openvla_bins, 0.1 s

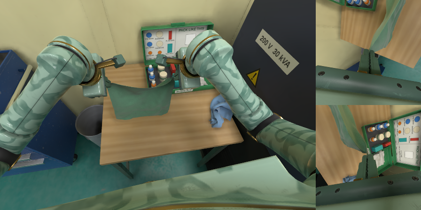R 68 -100 503, -17 2 98, -12 -99 0, 2. L -173 -72 488, 2 6 100, 13 99 -6, 2. Base. Head -11 56. Camera 687, 0 -56 -83

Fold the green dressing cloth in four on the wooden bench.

129 128 130 124 131 128 9 127 128 129 124 126 128 10 128 128 128 128 128
